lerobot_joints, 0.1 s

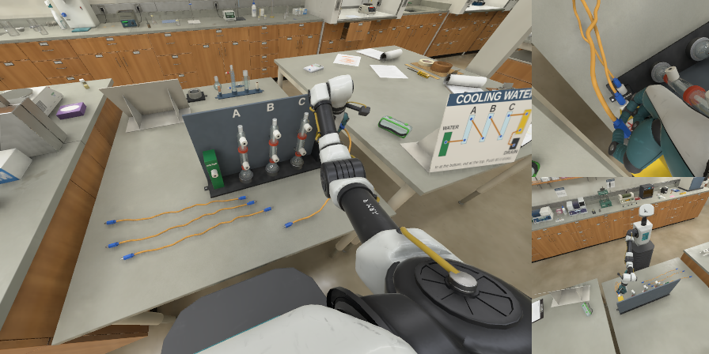R joints 58 23 53 -3 -94 -127, 586 -558 264, 32 -80 -50, -11 50 -86, 3, tips 19 34 106, 18 58 108, 6 45 62, -10 43 55, -22 42 50. Torso joints 371. Base. Head -19 49. Camera 77 -31 708, 60 -22 -77, -33 -94 1
{"j1.pos": 57.5, "j2.pos": 22.9, "j3.pos": 53.4, "j4.pos": -3.2, "j5.pos": -94.5, "j6.pos": -126.6, "grip.pos": 3, "thumb_x.pos": 18.9, "thumb_y.pos": 34.1, "thumb_z.pos": 106.1, "index_x.pos": 18.3, "index_y.pos": 58.4, "index_z.pos": 107.7, "middle_x.pos": 6.3, "middle_y.pos": 45.0, "middle_z.pos": 62.3, "ring_x.pos": -10.0, "ring_y.pos": 43.3, "ring_z.pos": 55.3, "little_x.pos": -21.8, "little_y.pos": 41.6, "little_z.pos": 50.5, "t1.pos": 370.7, "forward.pos": 0.0, "left.pos": 0.0, "turn_left.pos": 0.0, "pan.pos": -19.3, "tilt.pos": 48.6}

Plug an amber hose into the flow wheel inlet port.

{"j1.pos": 59.6, "j2.pos": 22.3, "j3.pos": 49.9, "j4.pos": -4.1, "j5.pos": -92.8, "j6.pos": -126.9, "grip.pos": 0, "thumb_x.pos": 17.9, "thumb_y.pos": 46.1, "thumb_z.pos": 100.1, "index_x.pos": 20.3, "index_y.pos": 46.4, "index_z.pos": 100.7, "middle_x.pos": 6.4, "middle_y.pos": 45.0, "middle_z.pos": 62.2, "ring_x.pos": -10.3, "ring_y.pos": 42.7, "ring_z.pos": 55.8, "little_x.pos": -21.4, "little_y.pos": 41.5, "little_z.pos": 50.5, "t1.pos": 370.8, "forward.pos": 0.0, "left.pos": 0.0, "turn_left.pos": 0.0, "pan.pos": -19.3, "tilt.pos": 48.6}
